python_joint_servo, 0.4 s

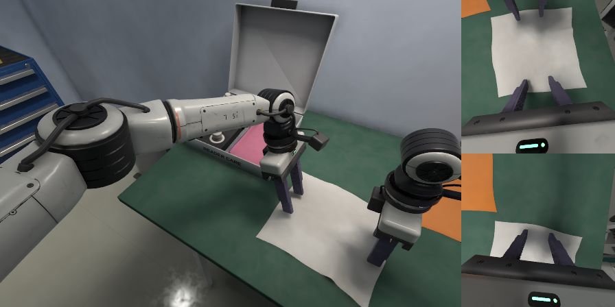R joints 99 76 -113 132 83 -90 9, 283 -341 23, -14 -16 -98, -75 66 0, 56. L joints 86 -15 -100 52 -67 72 -69, 415 -192 25, -25 -28 -93, -75 66 1, 55. Torso joints 312. Base. Head -5 46. Camera 150 -7 482, 69 -6 -72, -9 -100 0
right.servo_j([1.721, 1.318, -1.973, 2.312, 1.457, -1.565, 0.150])
right.gripper.move(0.056)
left.servo_j([1.501, -0.256, -1.740, 0.906, -1.168, 1.264, -1.207])
left.gripper.move(0.055)
torso.move(0.312)
base.move(0.000, 0.000, 0.000)
head.move(-0.089, 0.802)

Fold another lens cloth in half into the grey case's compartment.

right.servo_j([1.698, 1.313, -1.983, 2.304, 1.433, -1.543, 0.151])
left.servo_j([1.485, -0.258, -1.749, 0.901, -1.176, 1.250, -1.211])
head.move(-0.087, 0.802)
